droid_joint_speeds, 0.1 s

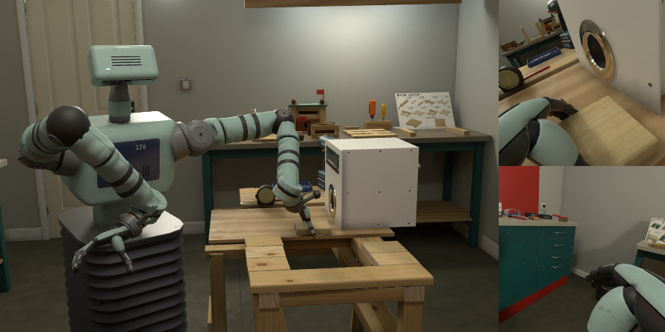R joints 119 27 -122 118 -137 126 2, 432 -187 890, 58 -33 -75, -29 -94 19, 81, tips 13 -19 99, 18 97 99, 3 98 101. L joints 33 100 -61 122 -156 114 -17, 282 541 803, 22 35 -91, 85 -53 0, 81, tips 13 7 104, 18 -96 99, 3 -95 102. Torso joints 198. Base. Camera 1514 -483 1337, -83 53 -20, 54 84 -3

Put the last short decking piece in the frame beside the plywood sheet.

[0.00, 0.00, 0.00, 0.00, 0.00, 0.00, 0.00, 0.00, 0.000, 0.000, 0.000, 0.000, 0.000, 0.000, 0.000, 0.000, 0.000, 0.00, 0.00, 0.00, 0.00, 0.00, 0.00, 0.00, 0.11, 0.000, 0.000, 0.000, 0.000, 0.000, 0.000, 0.000, 0.000, 0.000, 0.000, 0.000, 0.000, 0.00]
